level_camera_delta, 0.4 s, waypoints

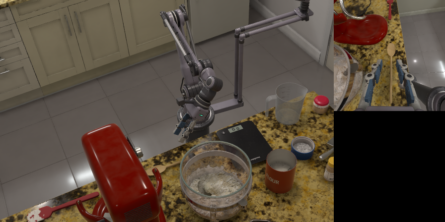R -70 1271 1159, -58 75 -30, -34 11 93, 38. Camera 2345, -7 70 71, 100 9 0

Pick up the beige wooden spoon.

R467619477512500504500
